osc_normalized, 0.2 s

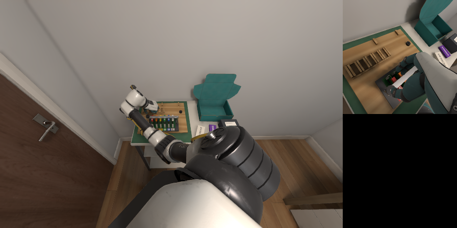R 516 -354 157, 25 7 -96, -31 -94 -15, 40, tips 14 20 124, 23 74 125, 6 75 125, -10 40 63, -22 40 58. Base. Head -47 49. Camera 44 -60 753, 44 -48 -76, -74 -68 0

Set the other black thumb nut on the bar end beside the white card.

[-0.061, -0.154, 0.000, -0.022, -0.043, 0.276, 0.17, 0.000, 0.000, 0.000, 0.000, 0.000, 0.000, 0.000, 0.000, 0.000, 0.000, 0.000, 0.000, 0.000, 0.000, 0.000, 0.000, 0.000, 0.000, 0.000, 0.000]
